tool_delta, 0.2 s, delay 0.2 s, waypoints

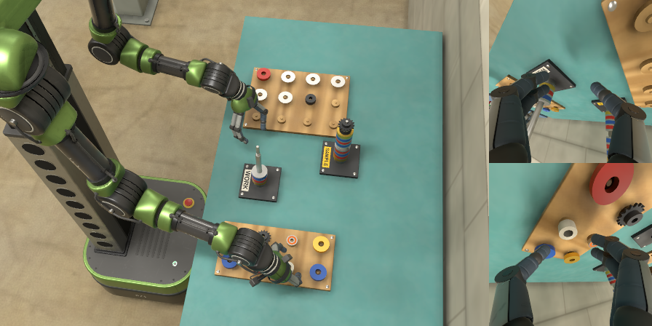R 34 1541 527, 29 88 37, -58 -14 80, 62, tips 0 -40 146, 12 39 147, -12 39 147. L -62 1529 955, 19 87 -45, 77 15 62, 62, tips 0 40 146, 12 -39 146, -12 -40 147. Base. Camera 1604, -5 87 48, 100 6 0

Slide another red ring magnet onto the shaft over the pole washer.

R500499500500500500501t500500500i500500500m500500500 L538545473495499496501t500500500i500500500m500500500 B500500500
